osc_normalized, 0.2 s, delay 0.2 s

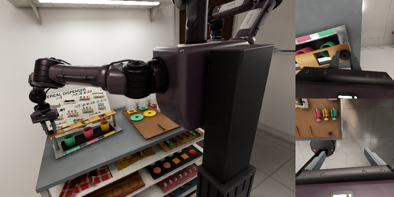R 362 -467 1211, 0 0 -100, 7 -100 0, 110. L 515 580 939, 0 0 -100, 16 99 0, 27. Base. Camera -353 398 1355, 84 -40 -36, -46 -89 -8

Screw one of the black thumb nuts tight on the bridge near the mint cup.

[0.000, 0.000, 0.000, 0.000, 0.000, 0.000, -1.00, 0.000, 0.000, 0.000, 0.000, -0.002, -0.638, 1.00, 0.000, 0.000, 0.000]
